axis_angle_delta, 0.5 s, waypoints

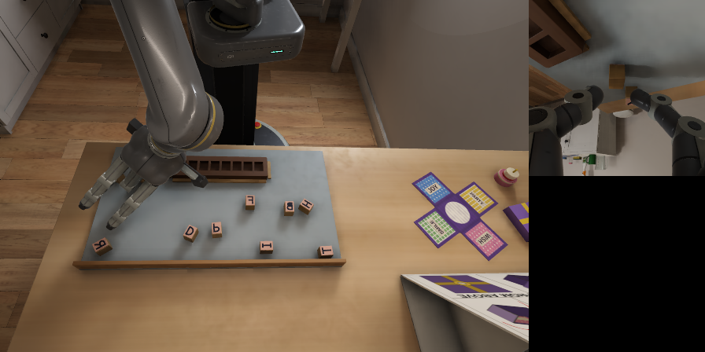R 420 -276 865, -35 -40 -85, 72 -70 2, 30, tips 0 -27 176, 30 124 157, 0 26 178, -30 124 157. Camera 824 -160 1406, -51 20 -84, 27 96 7

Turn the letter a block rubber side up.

position: 0.0 0.0 -2.7; rotation: -0.03 -0.77 0.64 0.1; gripper: 1.4; thumb: 0.0 0.6 0.0; index: 0.0 0.0 0.0; middle: 0.0 -1.0 0.0; ring: 0.0 0.0 0.0
